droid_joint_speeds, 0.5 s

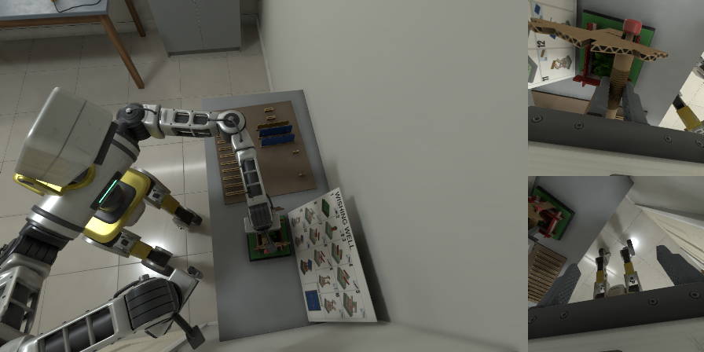R joints 132 28 -107 80 -55 101 -125, 450 -143 449, 0 0 -100, -10 -100 0, 110. L joints 92 26 -96 78 88 -84 -6, 537 134 186, 7 4 -100, -84 -54 -9, 19. Torso joints 460. Base. Camera 584 -62 1123, -13 38 -92, 91 42 4

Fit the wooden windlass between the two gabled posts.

[0.00, 0.00, 0.00, 0.00, 0.00, 0.00, 0.00, 0.00, -0.03, -0.02, 0.00, -0.09, -0.02, 0.03, -0.07, 1.00, 0.000, 0.000, 0.000, 0.000]
